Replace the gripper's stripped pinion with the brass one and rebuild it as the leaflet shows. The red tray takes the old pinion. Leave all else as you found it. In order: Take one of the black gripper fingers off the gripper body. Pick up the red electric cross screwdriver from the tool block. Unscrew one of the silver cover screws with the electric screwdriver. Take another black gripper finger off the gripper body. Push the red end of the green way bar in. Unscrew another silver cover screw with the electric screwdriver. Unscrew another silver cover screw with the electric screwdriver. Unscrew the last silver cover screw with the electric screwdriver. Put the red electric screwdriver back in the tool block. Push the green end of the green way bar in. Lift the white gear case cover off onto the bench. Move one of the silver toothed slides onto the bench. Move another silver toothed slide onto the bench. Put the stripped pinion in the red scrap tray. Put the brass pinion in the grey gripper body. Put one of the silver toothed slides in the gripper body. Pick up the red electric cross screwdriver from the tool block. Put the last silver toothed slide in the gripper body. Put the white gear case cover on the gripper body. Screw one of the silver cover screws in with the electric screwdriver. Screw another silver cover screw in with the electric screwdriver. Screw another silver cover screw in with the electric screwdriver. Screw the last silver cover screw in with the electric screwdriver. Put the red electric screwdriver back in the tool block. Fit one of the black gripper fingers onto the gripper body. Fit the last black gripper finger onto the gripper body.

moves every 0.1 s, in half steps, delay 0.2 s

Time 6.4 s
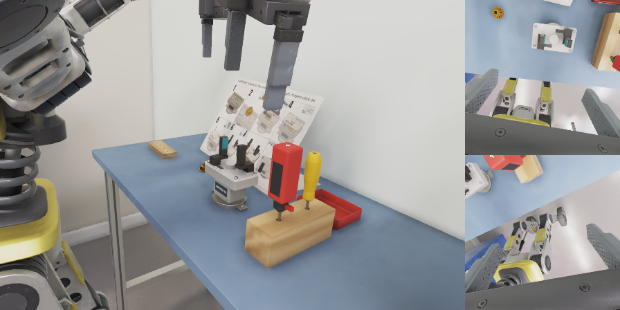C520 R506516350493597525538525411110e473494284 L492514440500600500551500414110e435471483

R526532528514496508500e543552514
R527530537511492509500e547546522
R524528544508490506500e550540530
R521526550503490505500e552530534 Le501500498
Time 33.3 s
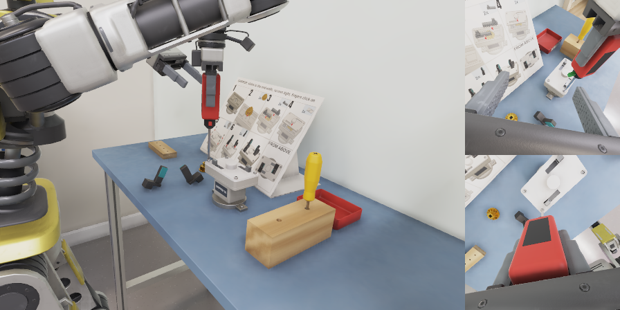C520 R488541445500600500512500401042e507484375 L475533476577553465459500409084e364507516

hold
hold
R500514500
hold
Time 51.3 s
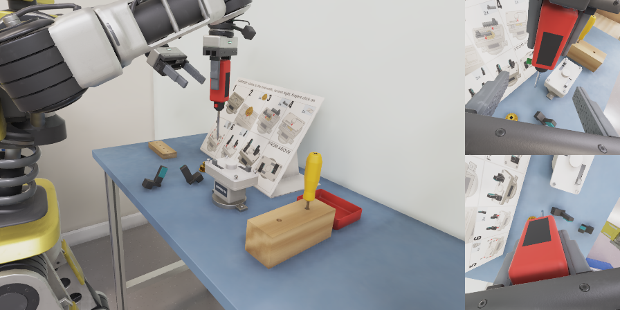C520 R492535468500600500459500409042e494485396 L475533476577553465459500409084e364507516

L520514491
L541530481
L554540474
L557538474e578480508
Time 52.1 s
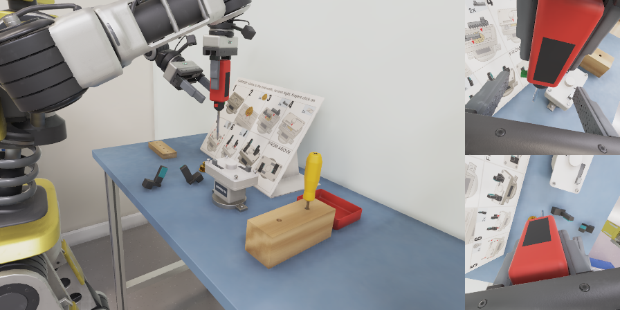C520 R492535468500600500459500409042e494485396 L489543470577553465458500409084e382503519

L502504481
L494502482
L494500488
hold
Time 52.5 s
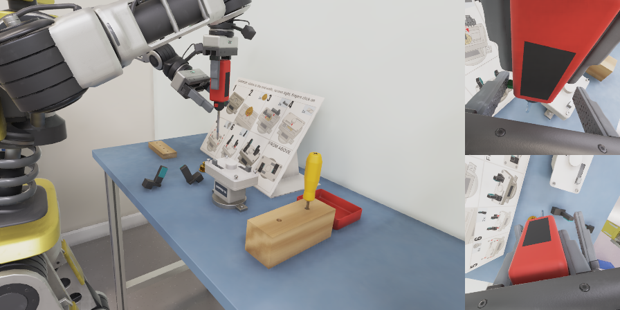C520 R492535468500600500459500409042e494485396 L494547465577553465459500409084e390504519

L504500511
L504498524
L489486527
L468474528
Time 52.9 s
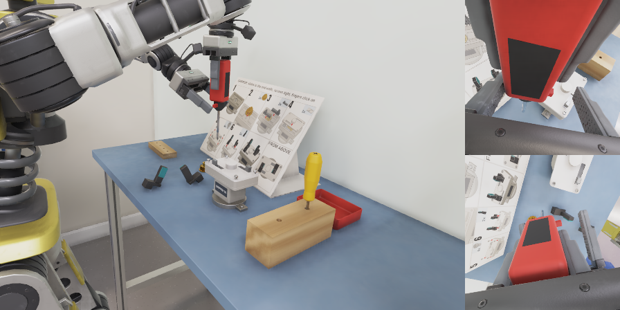C520 R492535468500600500459500409042e494485396 L493547464577553465459500409084e390504519

L451464530
L446462529
L453466524
L462474519
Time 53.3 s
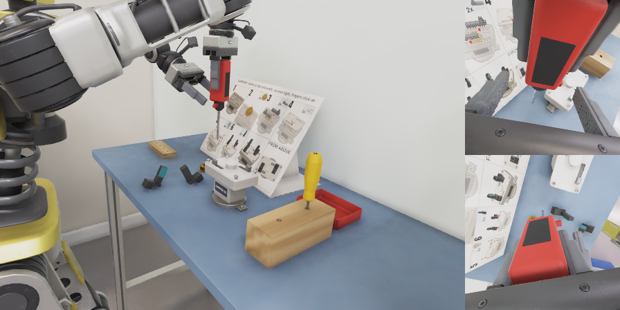C520 R492535468500600500459500409042e494485396 L487542470577553465459500409084e380503519

L480486509
L495494503
hold
hold
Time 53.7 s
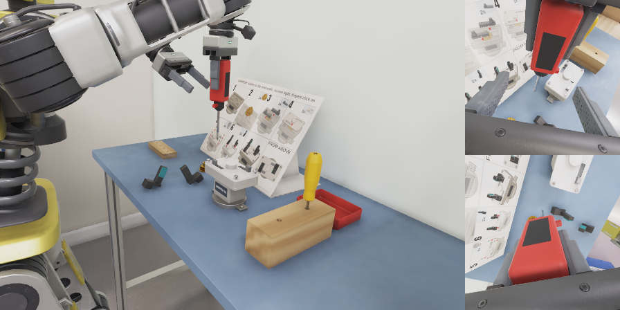C520 R492535468500600500459500409042e494485396 L479536474577553465459500409084e369505518

hold
hold
L499500502
L500500503
hold
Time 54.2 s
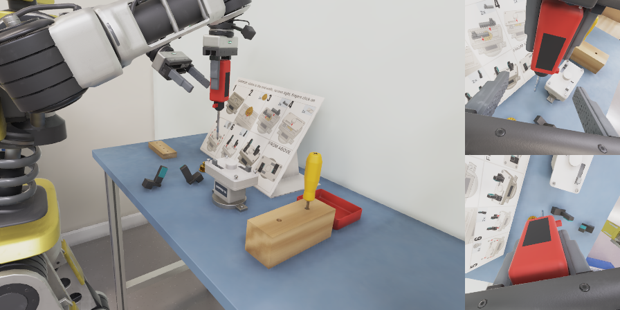C520 R492535468500600500459500409042e494485396 L479536474577553465459500409084e369505518

hold
hold
R511498473500490500500
R524500445500478500500 L502504497499498502462
R534498422500472500500e548488421 L512516482499488514500e533474503
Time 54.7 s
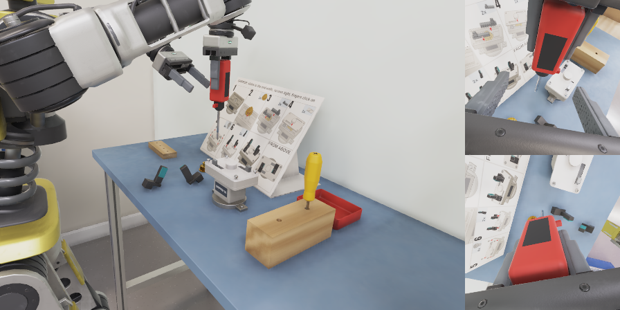C520 R492535468500600500459500409042e494485396 L479536475577553465459500409084e369505518

R537498412500468500500e546490414 L523530467498476529500
R538500407500466500500e544496410 L531538458497466536500
R539500409499466502500e537502409 L536544452496460540500
R539498409499466502500 L537544450496458543500
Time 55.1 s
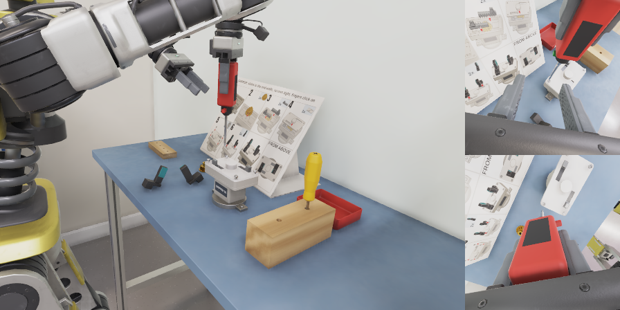C520 R497535456500600500474500403042e503483381 L481538472575558469464497407046e376500518

R538498407500464500500 L535546449495458545500
R538500407498464499500 L532546447495458545500
R539500409497466500500 L531544445495458545500
R538500410499466502500 L531544445494458543500e617486427
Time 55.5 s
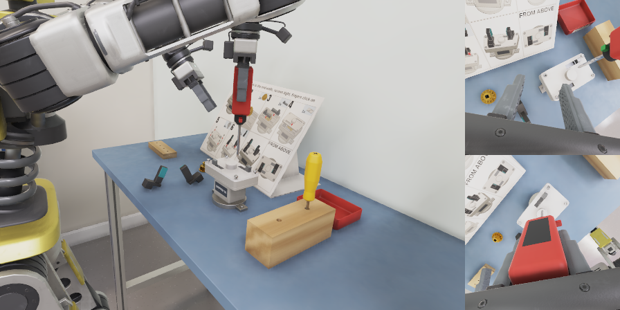C520 R507535434500600501504501400042e511484361 L490549461557581489499487401046e405489514

R538504410500466500500 L531544445495460542500
R537508409498466499500e496518415 L531542445496460543500
R535514411498466499500e491520418 L529540444496460543500
R537520412500466500500e487526420 L524534450497466536500
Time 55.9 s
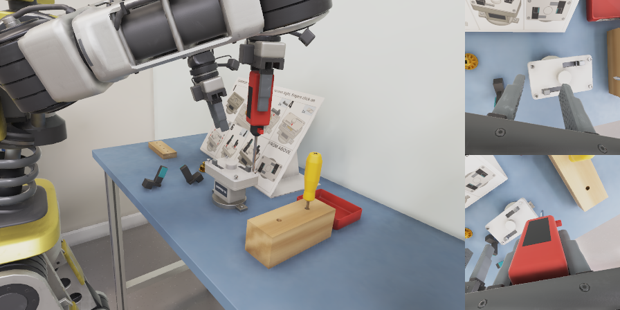C520 R515536417500600500526501403042e513489342 L496558451533594498530487406046e431486499

R536526416499466502500e485528426 L518526461496474527500
R530522430500472500500 L512512479499486514500
R521516448498478499500 L505504494499496504500
R511508470498488499500
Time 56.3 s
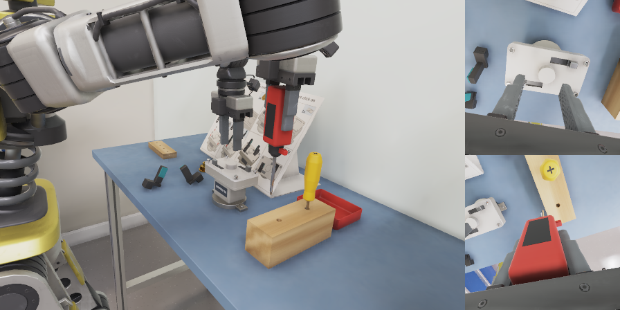C520 R524540395500600500553501415042e511494325 L502566439502600500559499419046e447493483

hold
hold
R499498502500500500500
R499500502 L499504502
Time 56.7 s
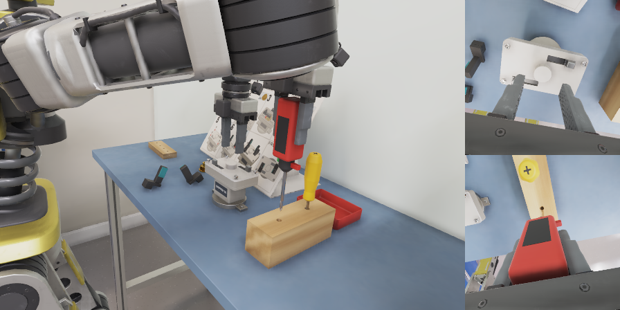C520 R527543388500600500561500421042e509497318 L503567438500600500560500420046e449494482

R500510503 L500526500
R500522503 L500550500
R500528500 L500554500
R500532500 L500544500
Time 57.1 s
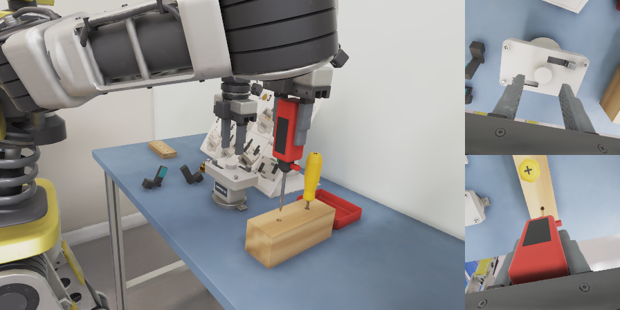C520 R527544388500600500561500421042e509497319 L503569438500600500560500420046e449495482

R500538500 L498524499
R500546500 L500508500500500500460
R500552500 L500500500500500500460
R500554500 L498500499500500500460
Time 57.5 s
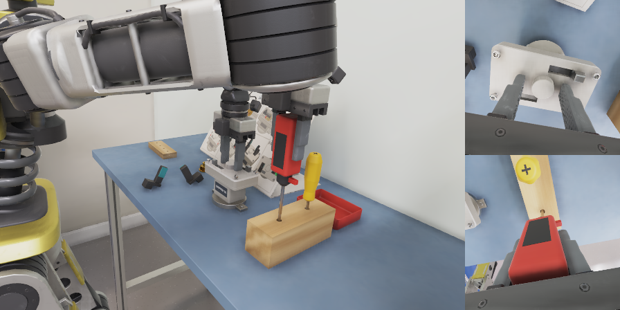C520 R527552388500600500561500421042e509500318 L503578438500600500560500420046e450500482

R500544500 L499500502500500500490
R500526500 L500500500500500500490
R500510500 L500500500500500500490
R500504500500500500524
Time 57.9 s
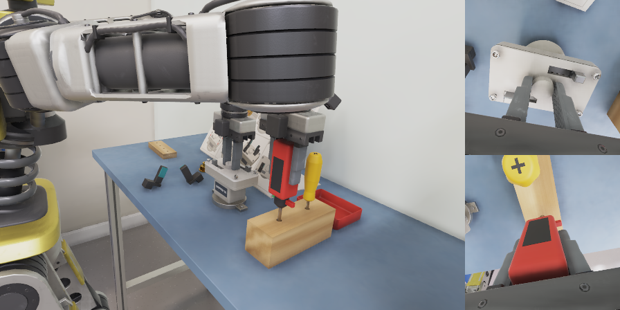C520 R527563388500600500561500421042e510504318 L503578438500600500560500420027e450500482

hold
hold
hold
hold
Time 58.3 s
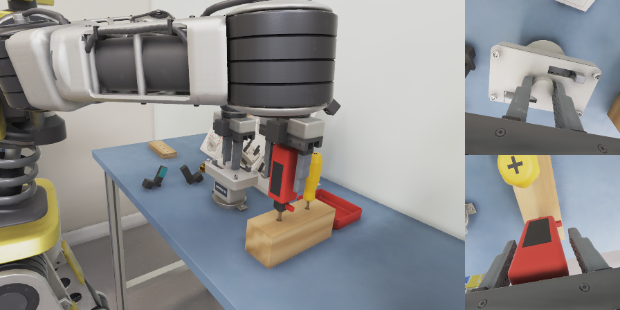C520 R527565388500600500561500421066e510505318 L503578438500600500560500420027e450500482

hold
R500470500e497482498 L500494500
R500438500 L500488500
R499422502 L500482500
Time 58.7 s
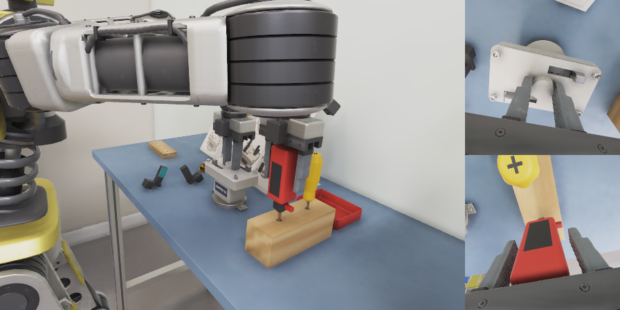C520 R527565388500600500561500421066e510505318 L503578438500600500560500420027e450500482

R500420500 L500476500
R500426500 L500468500e494478501
R500442500500502500500 L496462499e493472499
R500468500 L480462489
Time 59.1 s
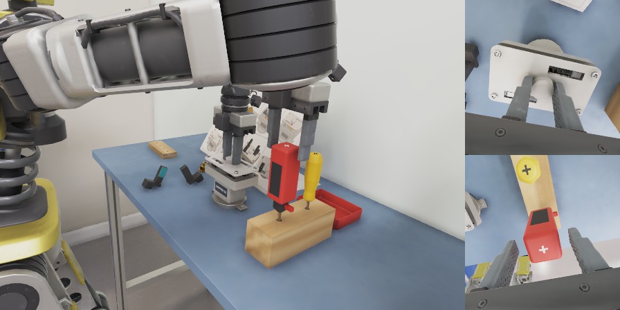C520 R527548388500600500561500421066e509499318 L503574438500600500560500420027e450499482

L459464478
L438474466
L427492460500500500500
L435526463e497490500
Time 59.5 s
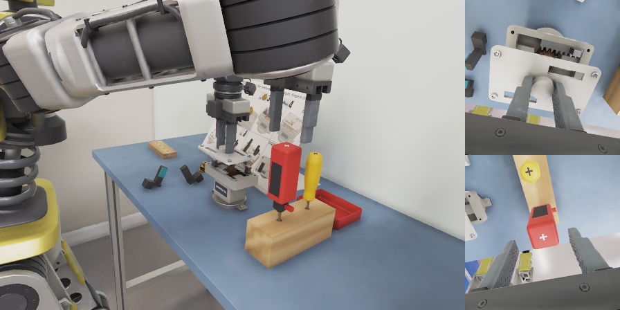C520 R527542388500600500560500420066e509497319 L497566435500600500560500420027e447492483

R500500500 L447560470
L462582480
L476590486
L482590491
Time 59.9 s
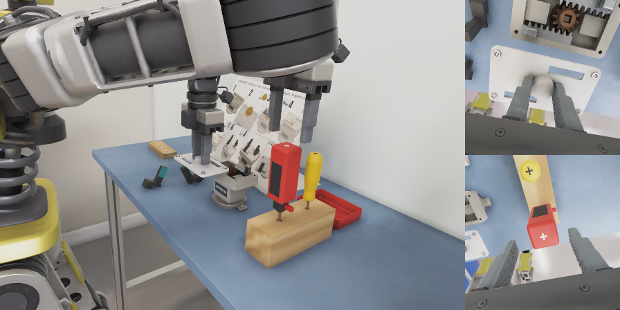C520 R527542388500600500560500420066e509497319 L485572428500600500560500420027e447491483

L483584492e518542484
L489570494e514534486
L494556495e510532490
L498538499e507520491
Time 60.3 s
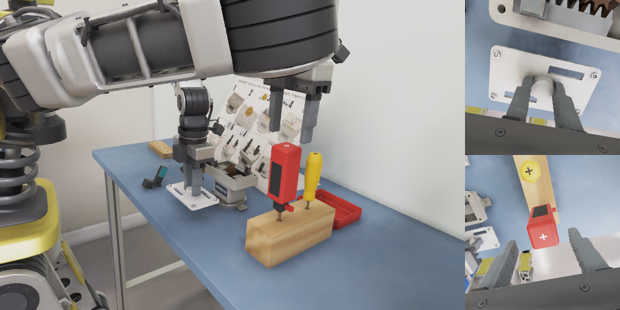C520 R527542388500600500560500420066e509497319 L480593425500600500560500420027e451500481

L500524500e504512495
hold
L500504500500500500519
L500502500
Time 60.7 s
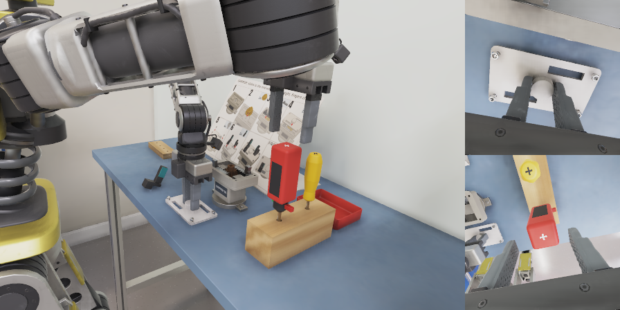C520 R527542388500600500560500420066e509497319 L479600425500600500560500420027e453505479

hold
hold
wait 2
L502474501500500500486
L506446502
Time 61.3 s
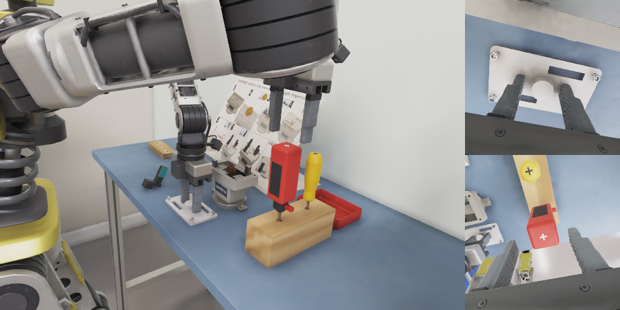C520 R527542388500600500560500420066e509497319 L479601425500600500560500420046e453506479

L519426505
L532420508
L546422513
L554430515e494470498
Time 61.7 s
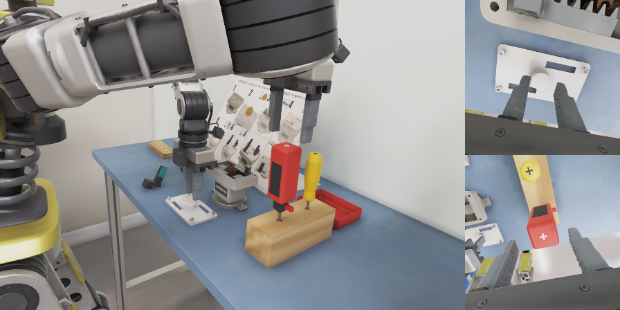C520 R527542388500600500560500420066e509497319 L481591425500600500560500420032e451501480

L566442517
L576452517
L582464519
L582472522
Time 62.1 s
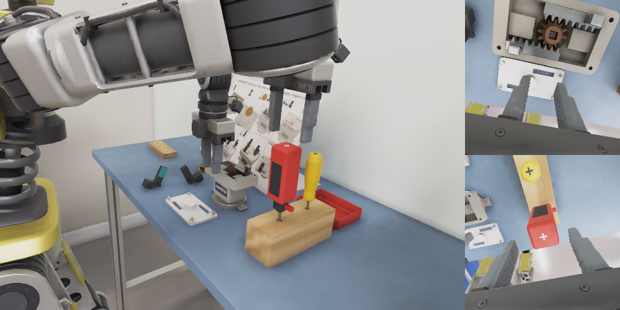C520 R527541388500600500560500420066e509497319 L493576429500600500560500420032e450495480

L569478519
L553484514
L529492508
hold
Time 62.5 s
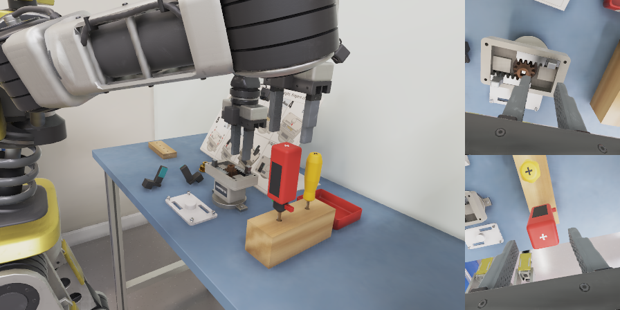C520 R527542388500600500560500420066e509497319 L508569433500600500560500420032e453498475

hold
hold
L501522498e501502496
L501546498
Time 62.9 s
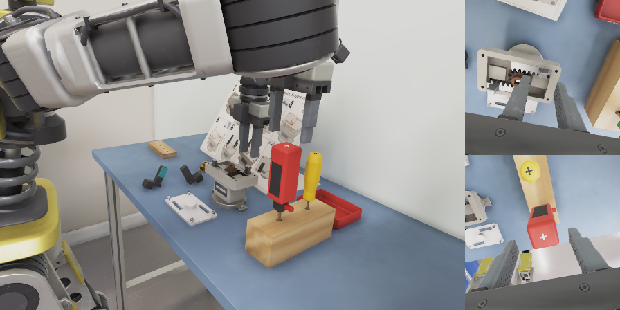C520 R527542388500600500560500420066e509497319 L513568434500600500560500420032e454499473

R500500500 L501550498500502500500
L500540500
L500524500
hold
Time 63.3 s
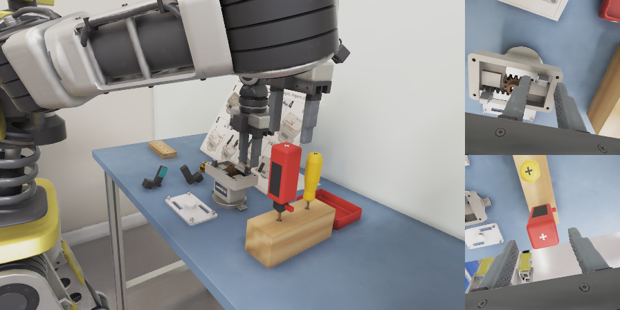C520 R527542388500600500560500420066e509497319 L513575434500600500560500420032e455502472

hold
L499498502500500500468
hold
L500500500
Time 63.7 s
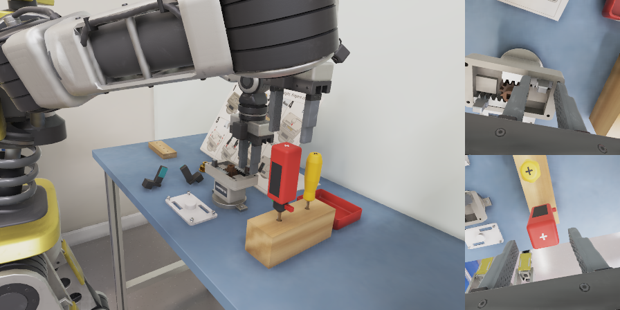C520 R527542388500600500560500420066e509497319 L513578434500600500559500419032e455504472

hold
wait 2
L500496500
L500492500
L502484501
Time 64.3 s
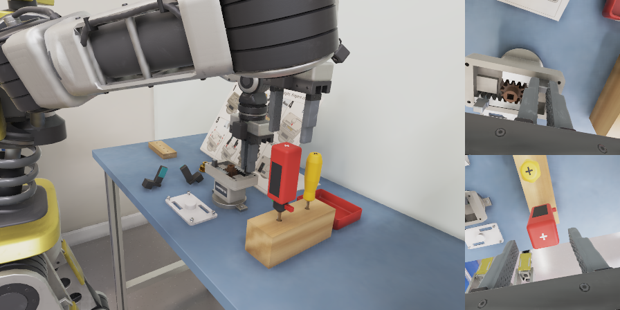C520 R527542388500600500560500420066e509497319 L513578434500600500559500420011e455504472

L500480500
L500472500
L498466503
L482462519
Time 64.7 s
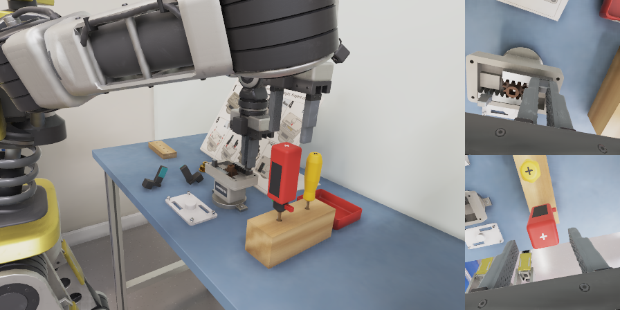C520 R527542388500600500560500420066e509497319 L513575434500600500559500420011e455502472

L463460537
L446458554e456456565
L435462566e445456572
L428472571e436464574
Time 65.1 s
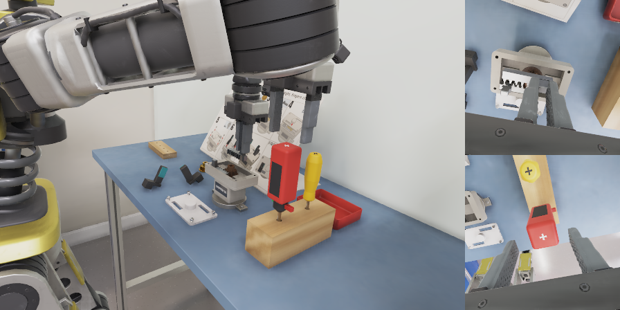C520 R527542388500600500560500420066e509497319 L509568438500600500559500419011e451497478

L427484572
L426496574
L426508574502498501500
L432530569
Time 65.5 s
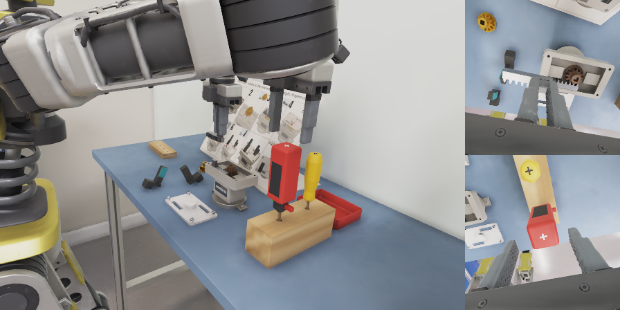C520 R527542388500600500560500420066e509497319 L493561454501600500559499419011e438489494

L440552562e443518546
L450572550e459528536
L460584540e473538527
L465592534e478540524
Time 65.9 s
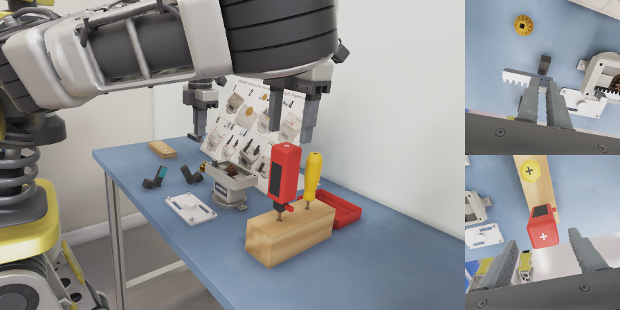C520 R527542388500600500560500420066e509497319 L478569468501600500560500420011e423491507

L469590532e482540519
L477576523e490534513
L486562514e502532504
L495544506e503522502
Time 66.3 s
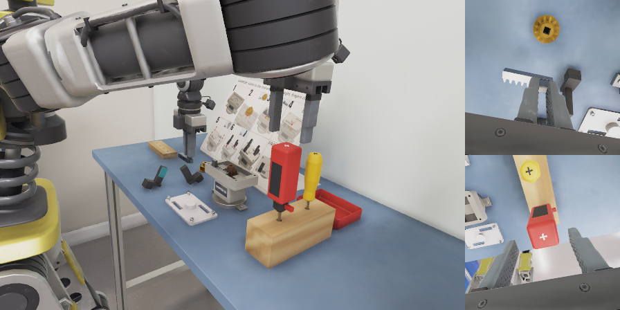C520 R527542388500600500560500420066e509497319 L471589476500600500560500420011e418500512

L499528502500500500521e506514499
L500512500
hold
hold
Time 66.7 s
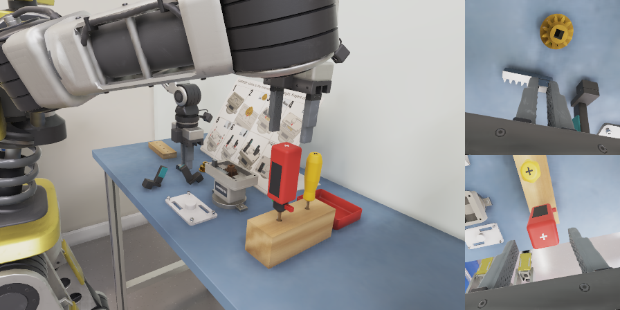C520 R527542388500600500560500420066e509497319 L470597477500600500560500420029e419505512

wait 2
L502474497
L506448489
L517434472
L531434455
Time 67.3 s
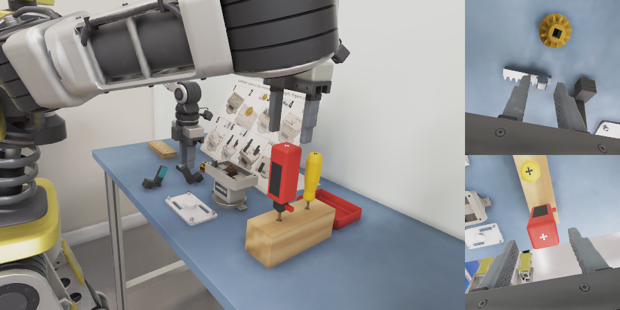C520 R527542388500600500560500420066e509497319 L470594476500600500560500420032e419504512

L540438443e543466468
L544446435e552472460
L546456429e556480455
L547462428e557484451
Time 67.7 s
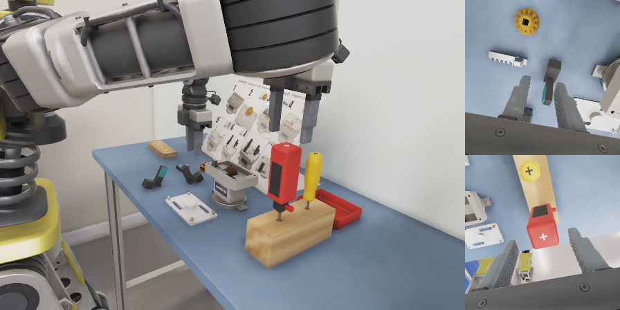C520 R527542388500600500560500420066e509497319 L476581468500600500560500420032e424498508

L550464427e555486447
L549466429e551490446
L540472440e540490453
L529478454
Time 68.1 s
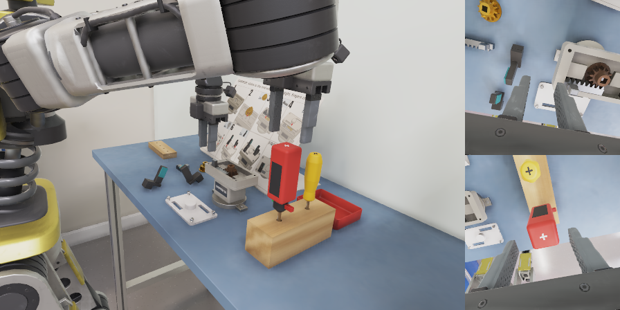C520 R527542388500600500560500420066e509497319 L488571451500600500560500420032e436494498

L517488475
hold
hold
hold
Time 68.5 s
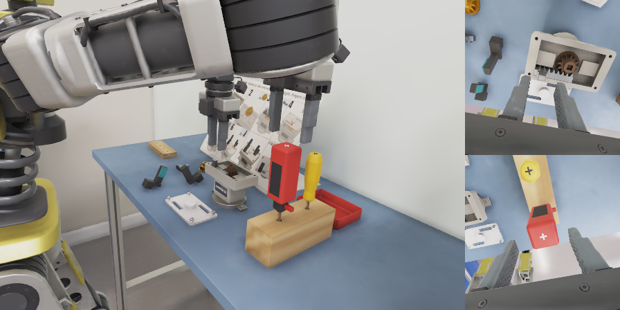C520 R527542388500600500560500420066e509497319 L493568443500600501560500420032e443492490

L500524500
L500548500
L499552502
L499542502
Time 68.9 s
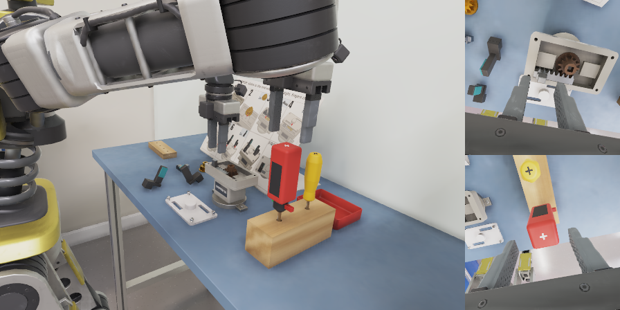C520 R527542388500600500560500420066e509497319 L493569443500600500560500420032e443493490

L498524499
hold
hold
L500500500500500500468
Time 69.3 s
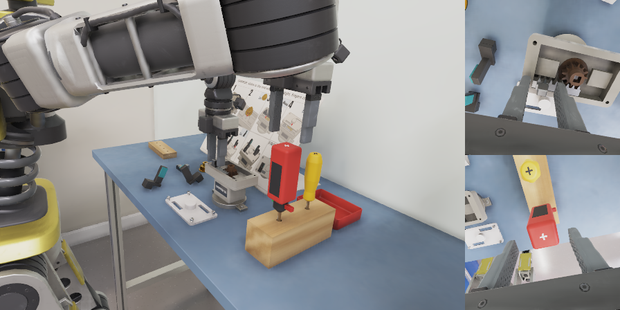C520 R527542388500600500560500420066e509497319 L493578443500600500560500420032e445498490

hold
hold
hold
hold
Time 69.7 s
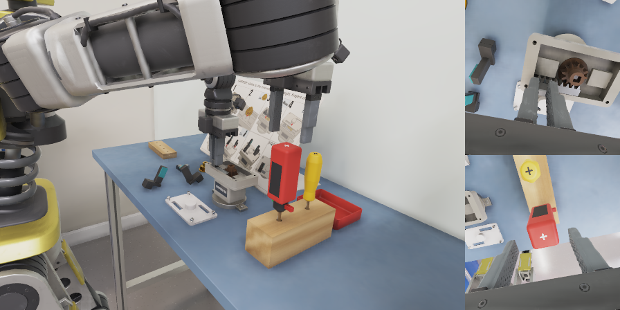C520 R527542388500600500560500420066e509497319 L493578443500600500560500420011e445498490

hold
L502496501
L502492501
L500484500
R496500505500500500472 L500478500
R486500527502500497500 L500472500
R472502552504500495500 L495470503
